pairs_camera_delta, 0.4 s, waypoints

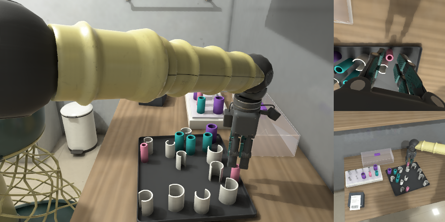R 187 120 691, -1 88 47, -20 46 -86, 35. Base. Camera 526, 0 -88 -47

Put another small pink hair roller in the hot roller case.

position x=-1 y=+31 z=+15 | base forward=+0 left=+0 turn_left=+0.0
